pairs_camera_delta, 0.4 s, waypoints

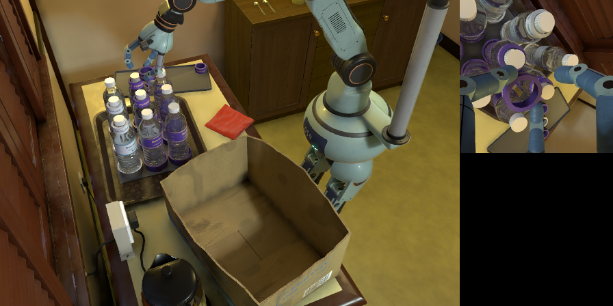R -254 -245 1227, -51 65 56, -57 -75 34, 49, tips 0 -32 147, 27 16 146, -30 17 146. Base. Camera 1021, 0 -69 -73

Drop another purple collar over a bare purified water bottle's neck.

position x=+25 y=+72 z=-42 rotation rx=-0.3 ry=-4.4 rz=-5.3 grip=-3 thumb thumb_x=+0 thumb_y=+2 thumb_z=+0 index index_x=+0 index_y=+0 index_z=+0 middle middle_x=+2 middle_y=-3 middle_z=-1 | base forward=+0 left=+0 turn_left=+0.0
